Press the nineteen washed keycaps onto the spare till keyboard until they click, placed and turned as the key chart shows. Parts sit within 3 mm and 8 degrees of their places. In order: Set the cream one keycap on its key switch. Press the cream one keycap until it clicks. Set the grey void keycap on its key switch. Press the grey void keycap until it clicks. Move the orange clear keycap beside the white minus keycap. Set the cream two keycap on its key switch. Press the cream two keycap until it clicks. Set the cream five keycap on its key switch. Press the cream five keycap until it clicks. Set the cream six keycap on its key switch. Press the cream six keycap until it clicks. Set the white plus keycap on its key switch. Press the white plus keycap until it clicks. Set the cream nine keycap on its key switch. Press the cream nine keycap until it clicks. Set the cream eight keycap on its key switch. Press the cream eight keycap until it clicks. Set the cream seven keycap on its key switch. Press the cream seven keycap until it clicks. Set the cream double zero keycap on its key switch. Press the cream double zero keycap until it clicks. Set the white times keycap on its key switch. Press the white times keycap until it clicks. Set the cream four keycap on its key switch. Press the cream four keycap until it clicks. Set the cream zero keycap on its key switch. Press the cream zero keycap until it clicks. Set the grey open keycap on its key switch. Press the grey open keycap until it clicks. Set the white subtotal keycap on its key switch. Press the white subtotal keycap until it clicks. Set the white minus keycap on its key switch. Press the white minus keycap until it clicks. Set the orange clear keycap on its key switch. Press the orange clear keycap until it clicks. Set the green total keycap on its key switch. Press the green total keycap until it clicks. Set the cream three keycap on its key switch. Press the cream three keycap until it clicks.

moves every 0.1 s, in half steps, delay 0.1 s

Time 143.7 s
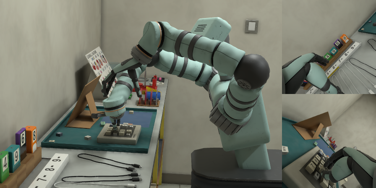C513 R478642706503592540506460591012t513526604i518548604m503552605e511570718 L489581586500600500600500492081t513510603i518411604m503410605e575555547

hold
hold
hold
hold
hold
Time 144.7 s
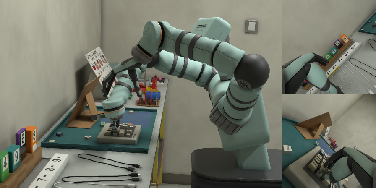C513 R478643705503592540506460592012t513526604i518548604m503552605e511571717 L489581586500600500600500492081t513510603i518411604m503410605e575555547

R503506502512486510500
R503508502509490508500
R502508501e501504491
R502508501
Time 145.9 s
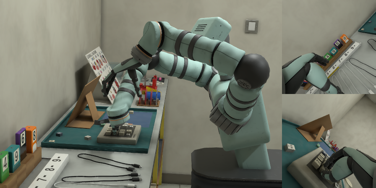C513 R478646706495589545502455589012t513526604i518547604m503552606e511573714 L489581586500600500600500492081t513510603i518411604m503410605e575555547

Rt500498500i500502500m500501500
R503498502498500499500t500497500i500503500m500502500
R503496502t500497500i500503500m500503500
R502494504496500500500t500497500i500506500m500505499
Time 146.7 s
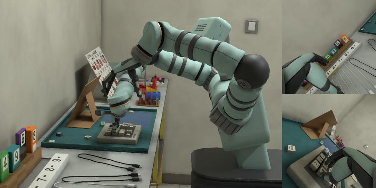C513 R478643707495597524500476597023t513522604i518556605m503558605e511570725 L489581586500600500600500492081t513510603i518411604m503410605e575555547

R504502528479500499500
R503506511
R502518504500500500500
R502528501
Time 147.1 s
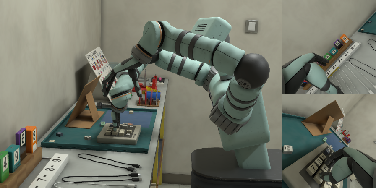C513 R478645711495599511500489599022t512522604i518556605m503558605e512570739 L489581586500600500600500492081t513510603i518411604m503410605e575555547

R502528504t500498501
hold
Rt498494502
Rt498493502
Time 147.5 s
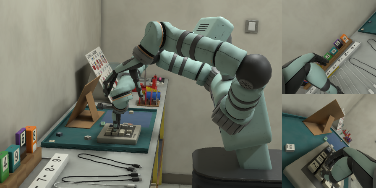C513 R478645710494599510499490599019t514526603i518556605m503558605e512572740 L490581586500600500600500492081t513510603i518411604m503410605e574555546

R499520509t498488502i500504500m501503500
R501500510t499486503i500505500m501504500
R500480507t499485503
R493474500506494499500t499486502m500502500
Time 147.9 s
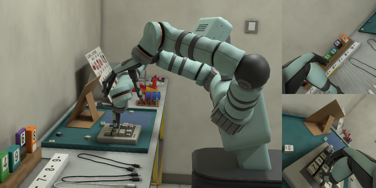C513 R478645711495599510499490599028t513519604i518560605m504561605e512571740 L489582586500600500600500492081t513510603i518411604m503410605e574555547

R482478491504482500500t500496500
R453488480507460500500t501504499
R422494474510438499500t501506499e492508471
R400498470512422500500e489518479
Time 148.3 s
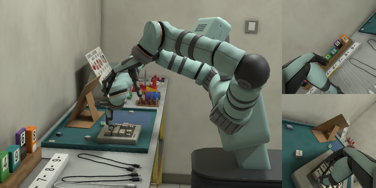C513 R470641708493599513478485596036t512513605i518561605m504562605e513568737 L490581586500600500600500492081t513510603i518411604m503410605e575555547

R388500467512412503500e491522492
R386498464513408506500e492526505
R388496465511408509500t500501500e490536515
R389498466509408513500e490548527
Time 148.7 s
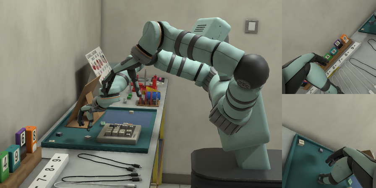C513 R445642700483597515425477562033t513516605i518561605m504562605e511572734 L489581586500600500600500492081t513510603i518411604m503410605e575555547

R390498468508410514500e491558530
R403498474506420513500
R423504480503436511500
R453520489500460507500
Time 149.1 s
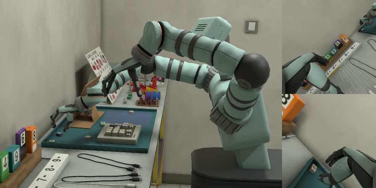C513 R422642693469595506405469506033t513517605i518561605m504562605e509582739 L489581586500600500600500492081t513510603i518411604m503410605e575555546

R479534496498480506500
R496536500
R502528501499498502500
R503514502
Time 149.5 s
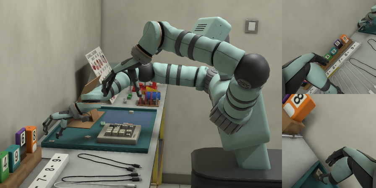C513 R417649692466594501406466493033t513517605i518561605m504562605e508590739 L489581586500600500600500492081t513510603i518411604m503410605e575555546

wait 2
R502496501
hold
R503498502t500503500i500497500m500497500
R503506502t500505500i500494500m500492500
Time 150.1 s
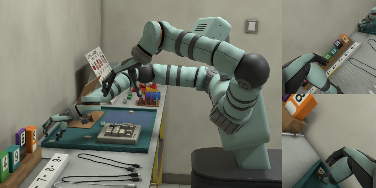C513 R417650692466594501406466493032t513517605i518561605m504562605e508591739 L489581586500600500600500492081t513510603i518411604m503410605e575555547

R501516503t500505500m500490500
R501516503t500505500i500494500m500495500
R503510502t500505500i500495500m500496500
R503504502500502500500t500505500
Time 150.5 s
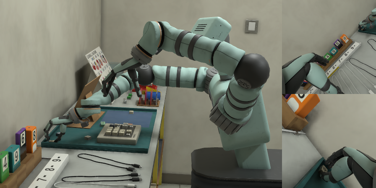C513 R417653692466594501406466493019t513522605i518555606m504553605e508594738 L489581586500600500600500492081t513510603i518411604m503410605e575555547

Rt500501500m500499500
Rt500503499i500497499m500499499
hold
Rt500505499i500495499m500497500
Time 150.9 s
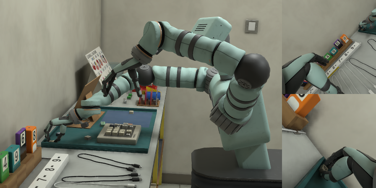C513 R417654692466594502406466494016t513524605i518553606m504553605e508594738 L489581586500600500600500492081t513510603i518411604m503410605e575555546

Rm500497500
hold
hold
hold
R503484502
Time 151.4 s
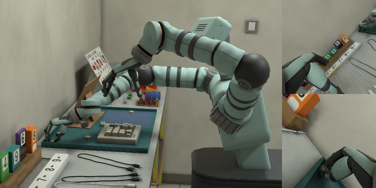C513 R417654692466594502406466494014t513525605i518551605m504552605e508594738 L489581586500600500600500492081t513510603i518411604m503410605e575555547

R503464502
R506442502500502500500
R518434502499508502500
R548454507499528502500t500503499
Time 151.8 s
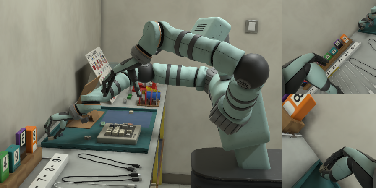C513 R417647692466594502406466494013t513525605i518550605m504552606e508589739 L489581586500600500600500492081t513510603i518411604m503410605e575555547

R578482511499548502500i499498499
R605496514499566502500e509432463
R622498520499578502500t501504499e510420428
R630496523501584503500e511436422
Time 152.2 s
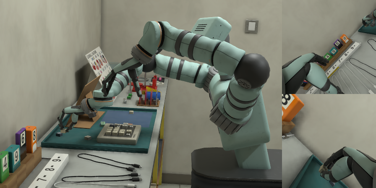C513 R436642694467593513412464532013t513525604i517550605m503552606e511572733 L489581586500600500600500492081t513510603i518411604m503410605e575555547

R633496522503586502500
R632498524503586499500
R628498522503586499500t500504499
R628498522504584500500
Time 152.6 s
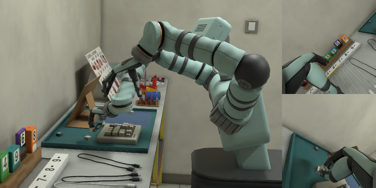C513 R461641699477593529442463573013t513525604i517551605m503552606e513566723 L489581586500600500600500492081t513510603i518411604m503410605e575555547

R624498521504582500500
R601500519503568499500
R574502514503548499500
R542504508501528498500
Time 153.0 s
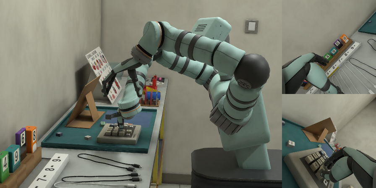C513 R486641704495592539491461592013t513525604i517551605m503552606e513564717 L489581586500600500600500492081t513510603i518411604m503410605e575555547

R517506503501512498500
hold
hold
hold
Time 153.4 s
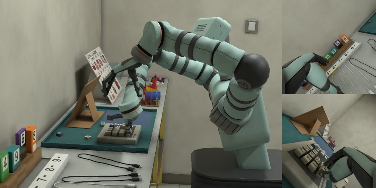C513 R491643704501592540502460592013t513525604i517551605m503552606e513566717 L489581586500600500600500492081t513510603i518411604m503410605e575555547

hold
R503506502499502497500e495514504
R502514504499504494500
R501514503
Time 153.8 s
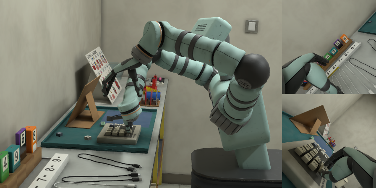C513 R492644704503592540503460592013t513525604i517551605m503552606e512567718 L489581586500600500600500492081t513510603i518411604m503410605e575555547

R502510501
hold
hold
hold
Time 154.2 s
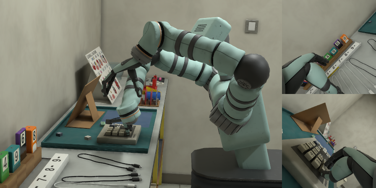C513 R492646704504592540503460592013t513525604i517551605m503552606e512569718 L489581586500600500600500492081t513510603i518411604m503410605e575555547

R502498504497500501500t500502500i500499500m500499500
Rt499500500i500501500m500501500
Rt500499500
R503496502497500501500t500498500i500502500m500502500
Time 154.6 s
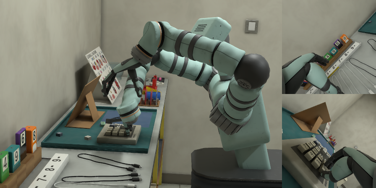C513 R492646705504592539503461592014t513525604i517551605m503552606e511569718 L489581586500600500600500492081t513510603i518411604m503410605e575555547

Rt500498500i500503500m500503500
R501494503496500500500t500497500i500504500m500504500
R501484506483500501500i500504500m500504500
R503478511468500501500t500499500i500503500
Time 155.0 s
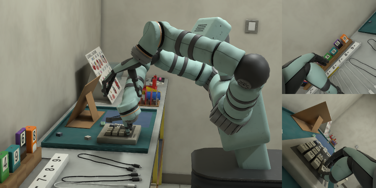C513 R492645705503594533503467594021t513522604i517555605m503556606e512568723 L489581586500600500600500492081t513510603i518411604m503410605e575555547

R503484525463502503500
R503494537468502501500
R504502528481500500500
R503508511
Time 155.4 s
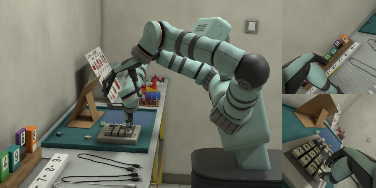C513 R492643709502599512504488599023t513522604i517556605m503557606e513567738 L489581586500600500600500492081t513510603i518411604m503410605e575555547

R501520503
R502528501
R502530504
Rt500495501
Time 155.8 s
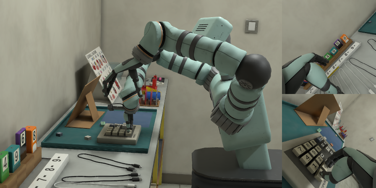C513 R492645709502599510504490599018t513526603i517556605m503557606e513569741 L490581585500600501600500492081t513510603i518411604m503410605e575555547

Rt500493502
Rt500491503
R499520509t500486503i500505500m500504499
R502500508t501483503i500506500m500507499
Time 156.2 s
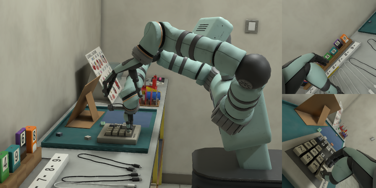C513 R492645709502600509504491600018t512527602i517557605m503557606e513570741 L490581586500600500600500492081t513510603i518411604m503410605e574555547

R500480507t501481504m500505500
R492474505503498499500t501482502
R482476503501494503500t500495500e502492497
R456486506498488506500t500505499
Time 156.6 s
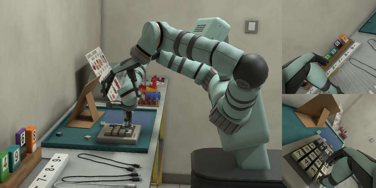C513 R490642710502599510502490599042t513509605i517562605m503563605e514567741 L489581586501600500600500492081t513510603i518411604m503410605e574555547

R424494511497478508500t500508499
R401498515496472510500
R391500516494470510500
R388498517493468512500
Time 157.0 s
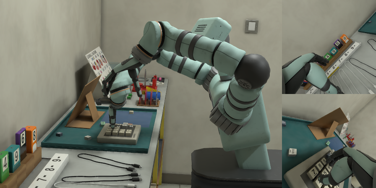C513 R472641712496600507486492599035t513515604i517562605m503563605e514567741 L489581586500600500600500492081t513510603i518411604m503410605e575555547

R388498517493468512500
R388496517493468512500
R388498517491468511500
R387498519491466511500
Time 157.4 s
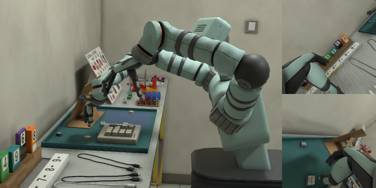C513 R447641715489599499464496593034t513516604i517562605m503563605e512572742 L489581586500600500600500492081t513510603i518411604m503410605e575555547

R389498518491468511500
R403498515492472509500
R422502512493476507500
R453522511494486506500
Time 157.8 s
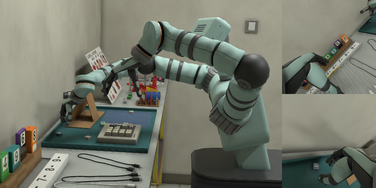C513 R424642718485598490445500583034t513516604i517562605m503563605e509582739 L489581586500600500600500492081t513510603i518411604m503410605e575555547

R481538507497494505500
R496538502
R501528503
R502514501
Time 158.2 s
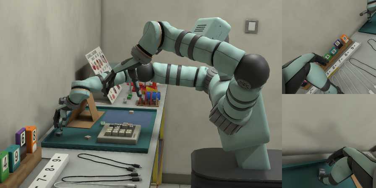C513 R419649719484598488441500581034t513516604i517562605m503563605e508590737 L489581586500600500600500492081t513510603i518411604m503410605e575555547

hold
hold
hold
hold
R503504502500498500500
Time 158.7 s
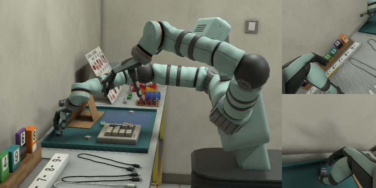C513 R419650718483598488441500581034t513516604i517562605m503563605e507591736 L489581586500600500600500492081t513510603i518411604m503410605e575555547

R502512504
R502514504
R503514502
hold
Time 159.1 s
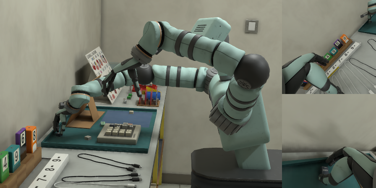C513 R419653719484598488440500580034t513516604i517562605m503563605e507592736 L489581586500600500600500492081t513510603i518411604m503410605e575555547

hold
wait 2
R503498502t500502500i500498500m500497500
Rt500507500i500492500m500491500
Ri500494500m500494500
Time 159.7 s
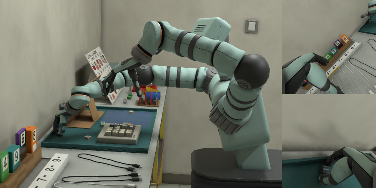C513 R419654719484598488440500580034t513516604i517562605m503563605e507593736 L489581586500600500600500492081t513510603i518411604m503410605e575555547

R504498500t500504499i500498499m500499499
Rt499500500i500499500m500498500
Rt499503500i500496500m500495500
Rt499502501i500497501m500495500
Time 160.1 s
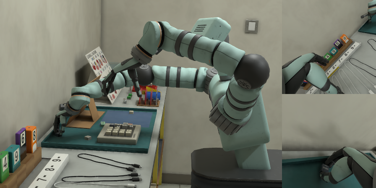C513 R419654719483598488440500580023t513521604i517557605m503557605e507593736 L489581586500600500600500492081t513510603i518411604m503410605e575555547

Rt500503501i500496501m500496500
Rt500499500i500499500m500499500
Rt501504499i500498499m500498499
R502494501t501507498i500497498
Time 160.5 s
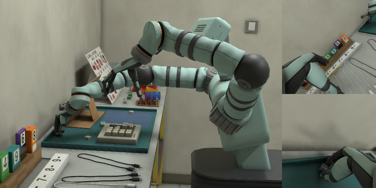C513 R419654719483598488440500580018t512522605i517553606m503553606e507593736 L489581586500600500600500492081t513510603i518411604m503410605e575555547

R502480501t500505499i500499499
R503464502t500505499i500497500m500498500
R508448503500504500500t500506499i500496500
R515442498500510500500i500494499m500497500e503474499
